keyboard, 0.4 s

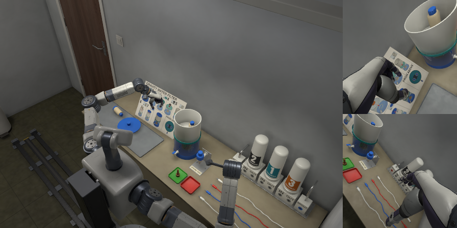R 264 1115 781, 0 100 0, 37 0 93, 96, tips 15 -12 123, 21 106 124, 4 106 125, -13 107 122, -28 104 102. L -110 1222 1426, 0 100 0, -96 0 -28, 22, tips 15 -21 124, 15 -73 125, 6 -43 74, -10 -40 66, -21 -39 60. Base. Camera 1519, -1 67 74, 100 1 0

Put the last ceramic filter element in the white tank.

L> a79 f57 w55 q6
